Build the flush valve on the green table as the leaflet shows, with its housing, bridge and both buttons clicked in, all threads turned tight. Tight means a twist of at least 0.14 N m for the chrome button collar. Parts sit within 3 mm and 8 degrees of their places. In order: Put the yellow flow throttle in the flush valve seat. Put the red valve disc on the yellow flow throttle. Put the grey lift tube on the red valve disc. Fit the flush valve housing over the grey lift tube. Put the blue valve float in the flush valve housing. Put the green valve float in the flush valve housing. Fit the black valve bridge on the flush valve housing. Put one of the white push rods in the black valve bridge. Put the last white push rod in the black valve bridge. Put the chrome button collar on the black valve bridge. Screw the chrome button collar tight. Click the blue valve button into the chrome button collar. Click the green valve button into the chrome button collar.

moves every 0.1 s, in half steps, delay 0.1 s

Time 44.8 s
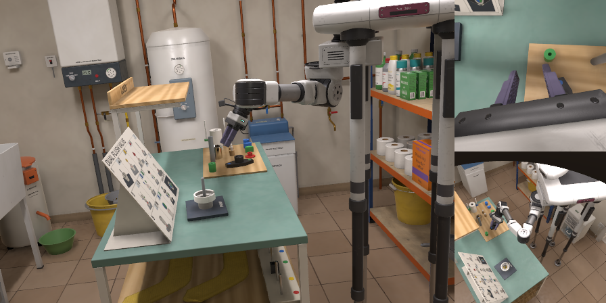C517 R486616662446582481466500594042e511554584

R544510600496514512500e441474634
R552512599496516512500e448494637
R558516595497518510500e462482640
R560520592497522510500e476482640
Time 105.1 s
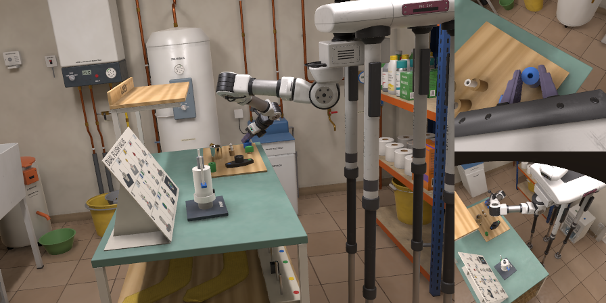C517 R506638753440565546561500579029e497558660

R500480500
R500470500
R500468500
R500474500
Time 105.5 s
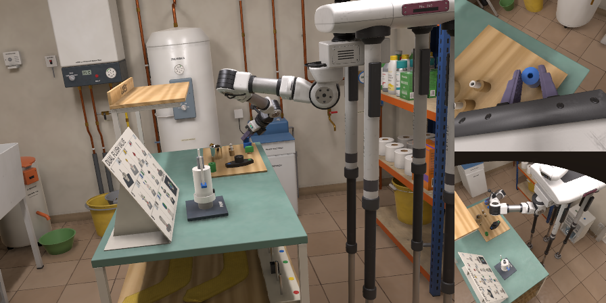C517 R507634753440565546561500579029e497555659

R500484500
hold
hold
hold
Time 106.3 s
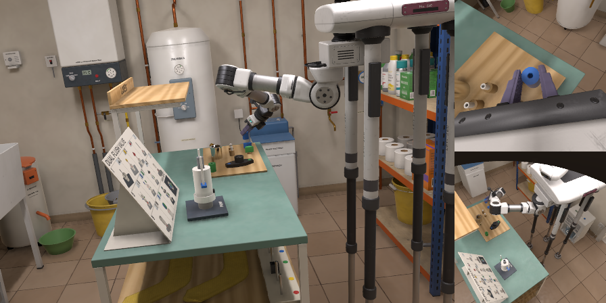C517 R506627752440565546561500579029e497551657

R471442441500488500500e500448442
R462442419500482500500e494470421
R455446406500476500500e490492408
R450452402500474500500
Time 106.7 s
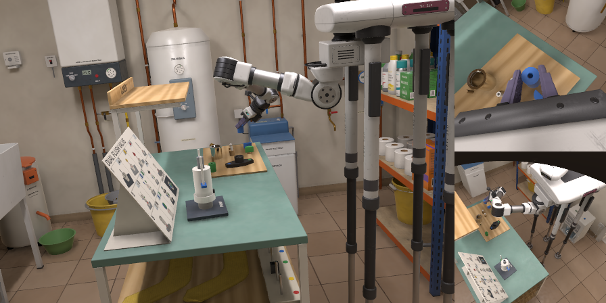C517 R500616739436565540553500585029e496543645

R451458400500472500500e499494408
R452460398499470502500e499508408
R454464395499470502500e507502410
R454466395500472500500e519482411
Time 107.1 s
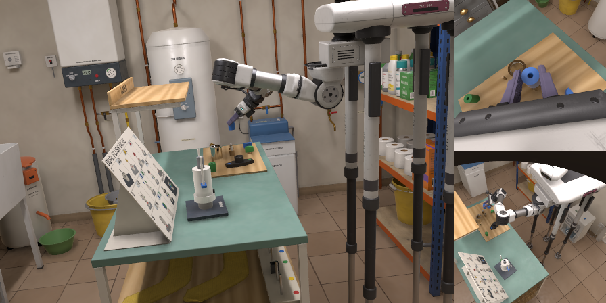C517 R490607718429565526535500594029e495543626

R456466394500474500500e520498405
R459466393500474500500e521518403
R462468392500474500500e528512402
R462468392499476502500
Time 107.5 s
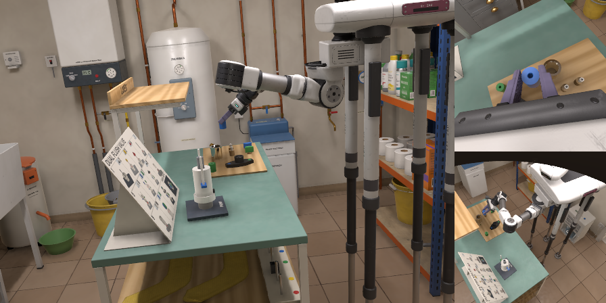C517 R481600695426566513517499599029e499543605

R466468392499478502500
R469470391500478500500
R472470388500480500500
R472470388500482500500
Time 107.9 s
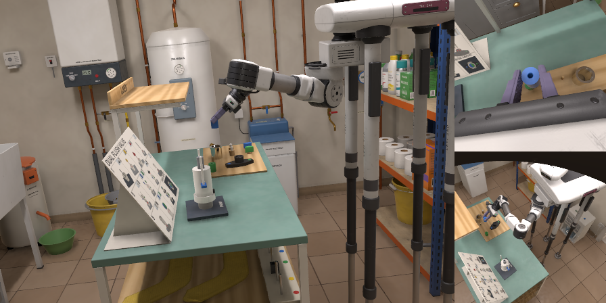C517 R474593673424565501501499600029e508541585

R477472388500484500500
R480474387500484500500
R482474387499486502500
R484474387499486502500e597502430
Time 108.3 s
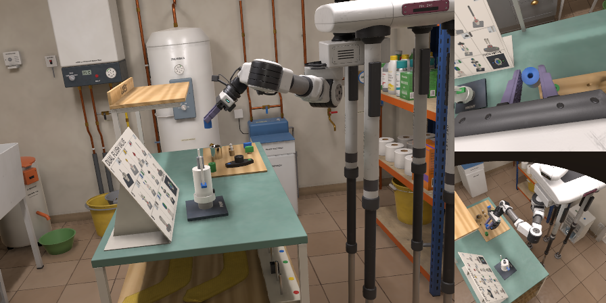C517 R470588649425566492489499599029e525542566

R489476387500488500500
R491476386498488499500
R492478385500490500500
R494480386499490502500
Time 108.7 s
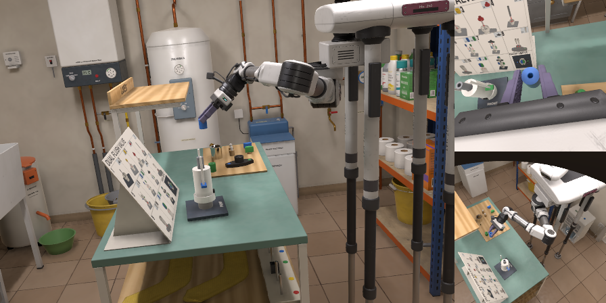C517 R467583626426566486481500598029e545544552

R498482386499492502500
R500482386500494500500
R501484385500494500500
R503486385500494500500e589522486
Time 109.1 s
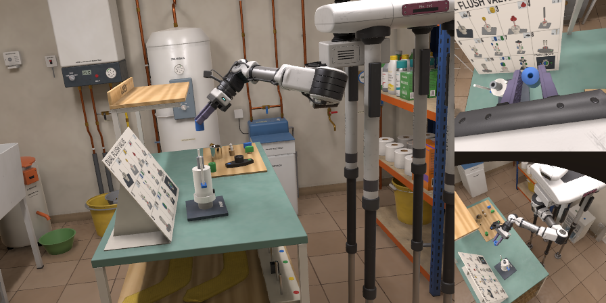C517 R467579602427566483476499597029e566549544

R504492384498494499500
R506498385
R508508388500496500500
R511516396
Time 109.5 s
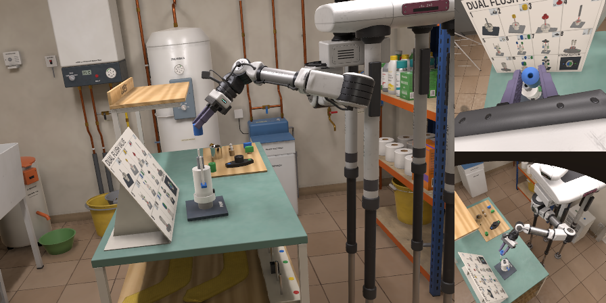C517 R467578578427566480473500596029e584555542

R510532420
R506542447
R502540474
R502530492
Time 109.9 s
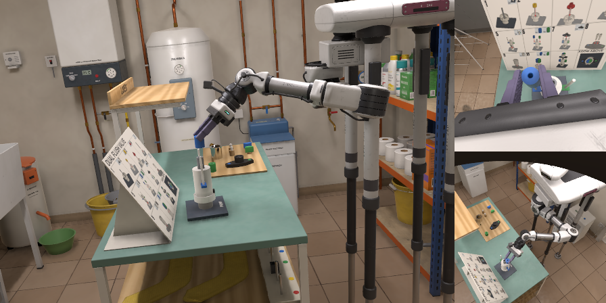C517 R469585563427566480473499596029e594563541

R501516503
hold
hold
hold
R500500500
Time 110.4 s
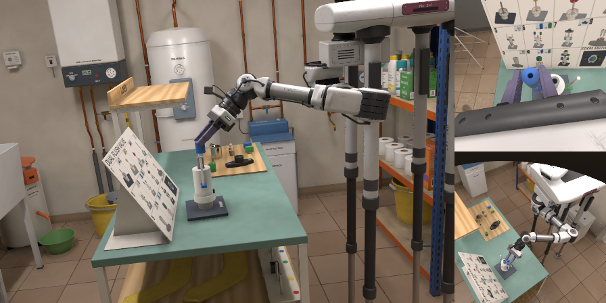C517 R469588563428566480472499596029e595566541

R499502497500502500500
R497506496
R496508496
R497510496
R499510497
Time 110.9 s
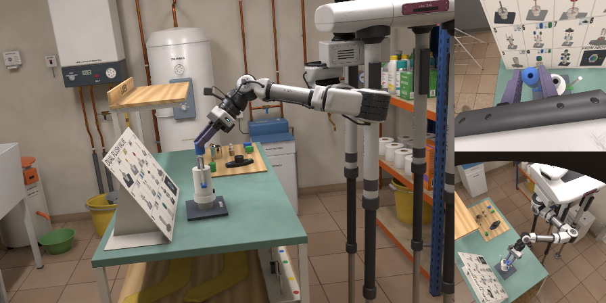C517 R469589562427566480473499596029e595566541

R500512500
R500512500
R500512500
R500510500
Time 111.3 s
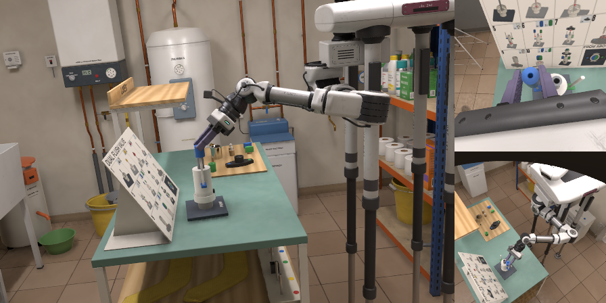C517 R469591562427566480473499596029e595568541

R500508500
hold
R500502500
hold
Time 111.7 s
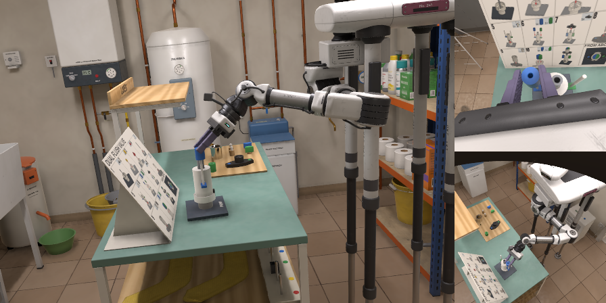C517 R469593562427566480473499596029e595569541

hold
R500506500
R500514500
R500526500e499506502
R500534500
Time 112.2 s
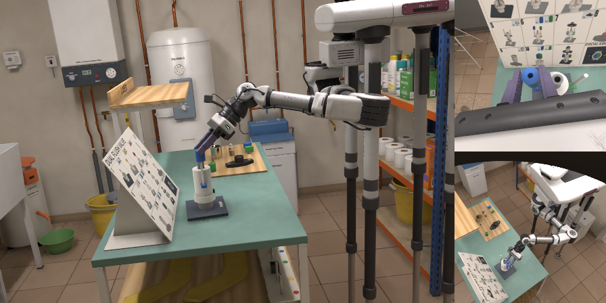C517 R469595562427566480473499596029e595570541

R500538500
R500540500
R499540502
R499538502
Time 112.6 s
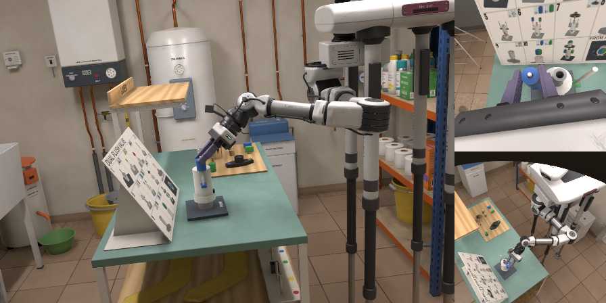C517 R468603561427566480473499596029e596574542

R502530501
R500520500
R500510500
R500504500500500500510
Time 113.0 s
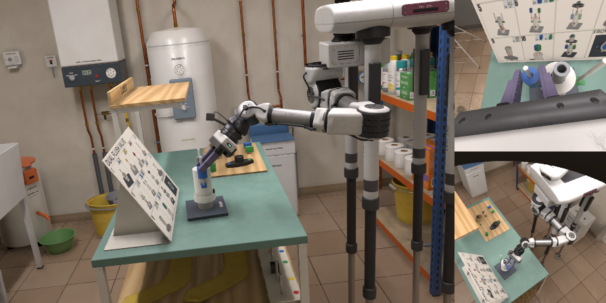C517 R468608562428566480473500596029e596578542

R500500500500500500508
hold
hold
hold
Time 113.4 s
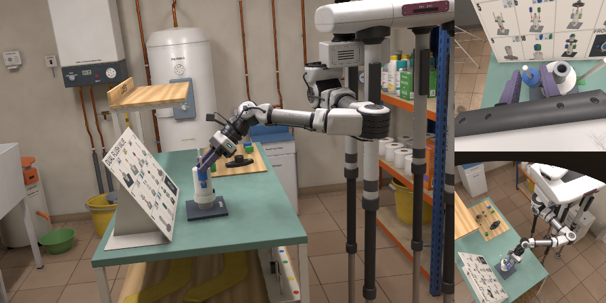C517 R468609562428566480473500596038e596578542

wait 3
R510496503
R520490505
R533482510
R543476512
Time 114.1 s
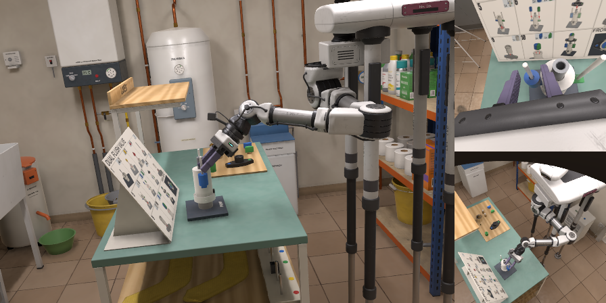C517 R470608562428566480473500596037e598578542

R550474516500502500500
R548470521500504500513e543474512
R535468537501510498500
R518466558500518496500
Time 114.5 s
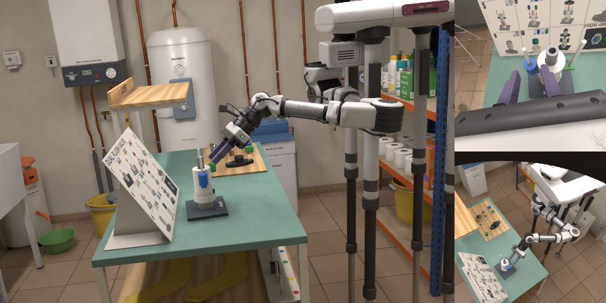C517 R480602565427566481474500597037e607575544

R497470583500528496500
R479476601501536498500
R468486611500538500500
R464494614499538502500
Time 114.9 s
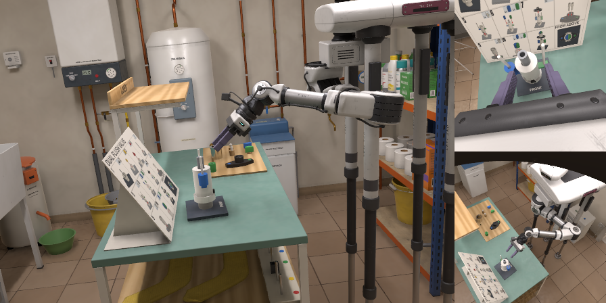C517 R480596581426567494492500600050e603569543

R464502614501538503500e419500489
R467512613503538504500e422506491
R471520613502538505500
R477526614502538505500
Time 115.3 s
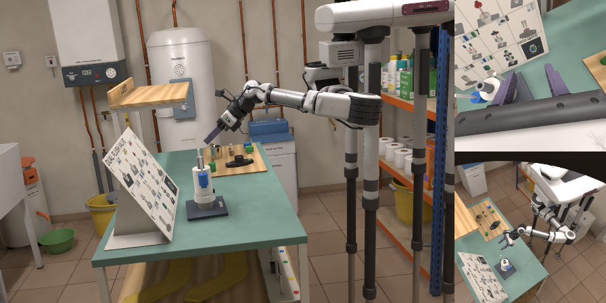C517 R473596605427566515519500598050e587569541

R485530613502536505500
R488536610502532505500
R494540611503530504500e420532512
R500542609503528504500e423532516
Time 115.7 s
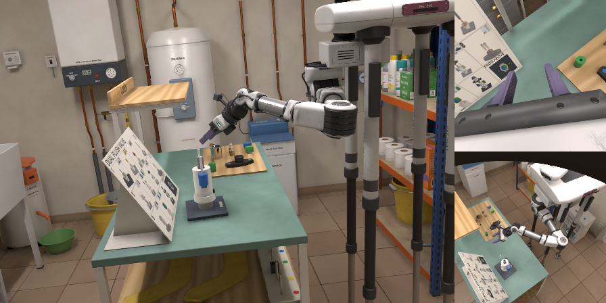C517 R469602628430564533543500590050e570575541

R503544606503526504500
R506548606503522504500
R506552601501518503500
R508554593501514503500e433560536
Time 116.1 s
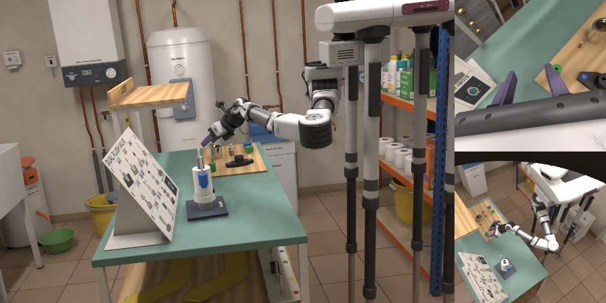C517 R470612650436561547559500581050e554584546

R507556572502510501500e452556534
R506554552502506501500e473554527
R503542526502502501500e492538516
R502530510
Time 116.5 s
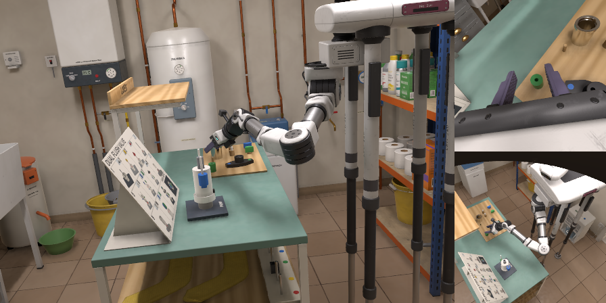C517 R471624666439560552565500576050e543596553

hold
R500504500
hold
hold
R500506500
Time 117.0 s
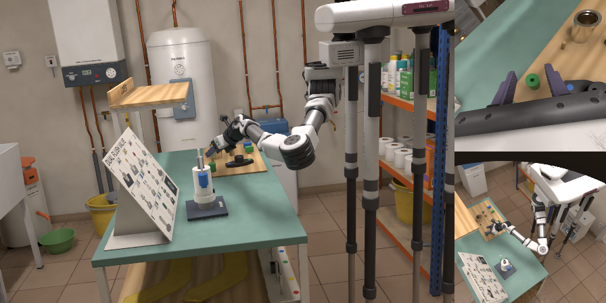C517 R471628667439560552565500576050e544599554

R498514499
R496526498
R494536499
R492540503
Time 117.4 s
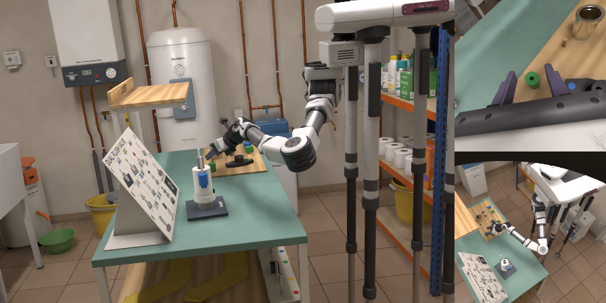C517 R471632667439560552565500576050e544600555

R491540505
R493530505
R496518504
R497508501
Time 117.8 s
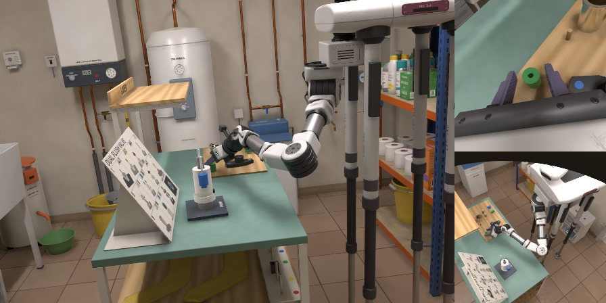C517 R469639668439560552565500576050e545606556

R498504499e498498499
Re498496499
R500500500499500502475
hold
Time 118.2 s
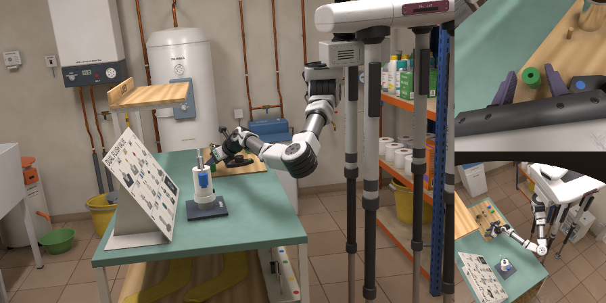C517 R469639668439560552565500576050e545606557

hold
hold
hold
hold
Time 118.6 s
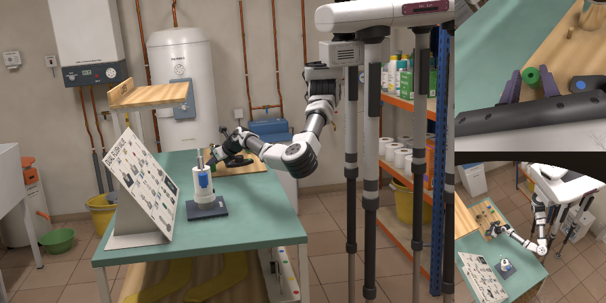C517 R469640668439560552565501576029e545606557

R500498500
R500494500
R502486501
R502474501
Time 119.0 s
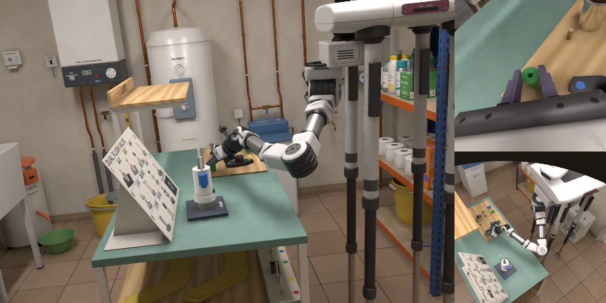C517 R469639668439560552565501576028e545606557

R500466500
R500470500
R500480500e494484495
R500490500e495488497
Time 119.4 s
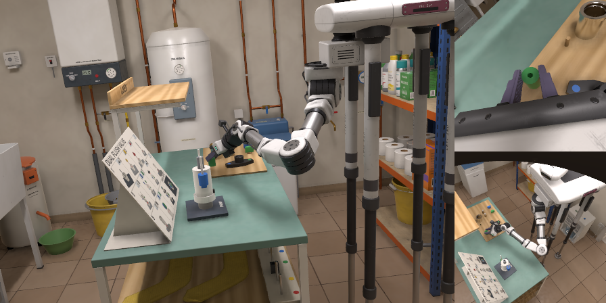C517 R469633668439560552565501576028e544603556

hold
hold
hold
R499492497
R498480495
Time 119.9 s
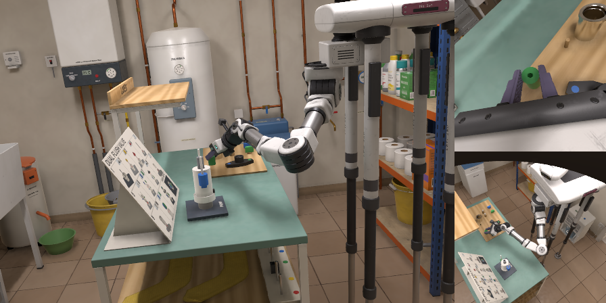C517 R469632668439560552565501576028e543601556

R497462487500496500500
R494448475500492500500
R490436453500488500500
R485430430500482500500e530450470
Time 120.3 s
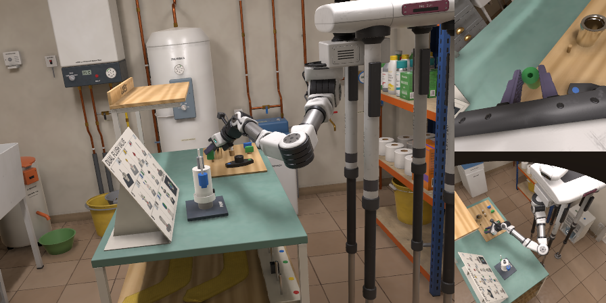C517 R468623665437560550562501578028e543597554

R484430419500476500500e537450469
R482434413500470500500e537456474
R482436409500468500500e540462477
R486436406500466500500e543464476
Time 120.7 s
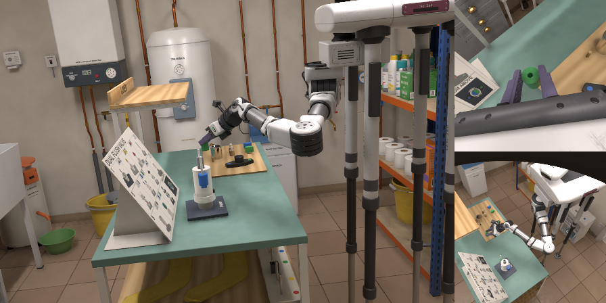C517 R465609648429560538547500588028e550588548

R489436405500466500500e541466480
R490438403500464500500e537464485
R492440403500464500500e535464488
R497440403500462500500e536464486
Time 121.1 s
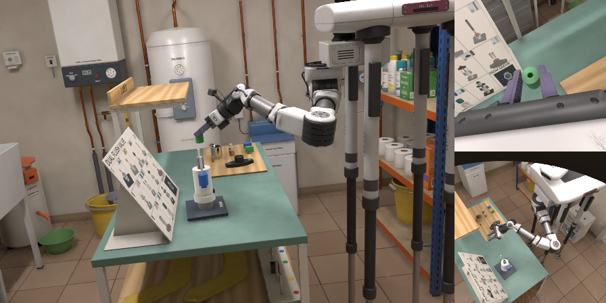C517 R462595628422559520524500597028e558580544

R500442400500462500500e537464489
R503446399500464500500e540464491
R507454394500464500500e544472493
R510462393499464502500e548476493
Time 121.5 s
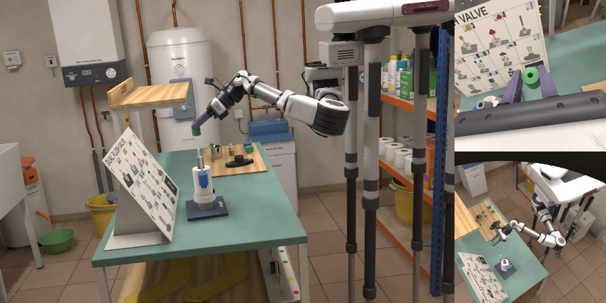C517 R463583607420559499499500600028e566573542

R511482401499466502500
R510502411500470500500
R508528439500480500500
R504540464500488500500
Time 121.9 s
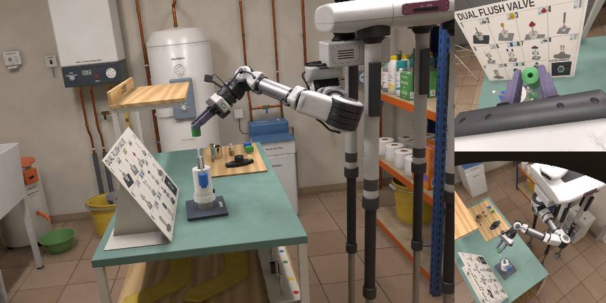C517 R465581587422559481476500597028e575570541

R503538486
R502528496
R500514500
hold
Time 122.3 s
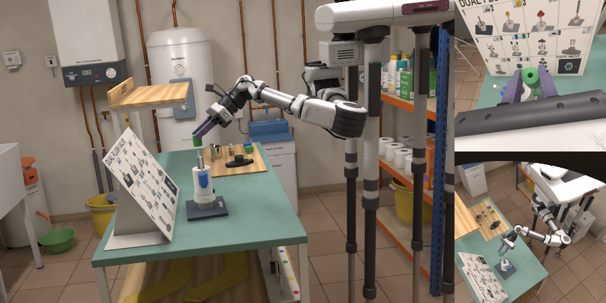C517 R465588584422559478473500596028e579575541

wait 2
R502502501
R502506501
R502508501499500497500
R500508500
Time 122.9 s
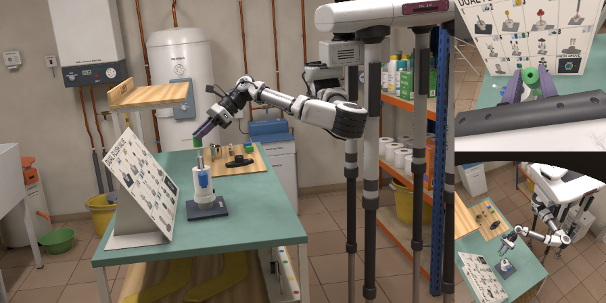C517 R466589584422559478473500596028e579576541

R499508502
R499510502
R500510500
R500510500
